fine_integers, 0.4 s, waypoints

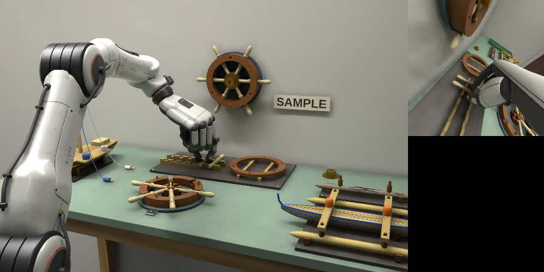R 734 -4 46, 10 -5 -99, -3 -100 5, 0, tips 30 54 177, 30 90 178, 8 51 103, -13 47 96, -28 48 88. Base. Camera -350 -477 436, 89 38 -27, 38 -92 -3
73361,-412,4569,30860,-411,1627,0,3028,5419,17728,2991,8973,17813,777,5056,10252,-1290,4658,9621,-2764,4756,8796,0,0,0

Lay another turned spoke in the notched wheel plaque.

73322,-432,3512,30880,-552,1659,0,3038,5404,17730,2994,8965,17815,688,5073,10271,-1352,4634,9561,-2660,4846,8769,8,-33,0
